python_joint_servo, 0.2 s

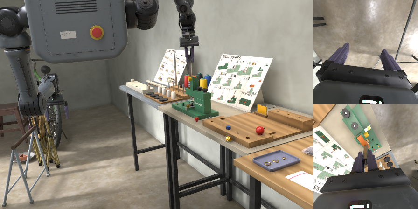R joints 143 8 133 119 24 27 158, 346 -514 1081, 0 -1 -100, 18 98 -1, 15. L joints 6 0 -4 95 2 -101 2, 469 220 821, 0 0 -100, 0 100 0, 94. Torso joints 479. Base. Camera -1126 -71 1268, 95 -16 -26, -19 -98 -7
right.servo_j([2.497, 0.143, 2.313, 2.075, 0.416, 0.473, 2.749])
right.gripper.move(0.015)
left.servo_j([0.113, 0.000, -0.074, 1.657, 0.043, -1.770, 0.031])
left.gripper.move(0.094)
torso.move(0.479)
base.move(0.000, 0.000, 0.000)

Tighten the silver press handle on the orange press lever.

right.servo_j([2.504, 0.151, 2.314, 2.078, 0.411, 0.468, 2.787])
right.gripper.move(0.026)
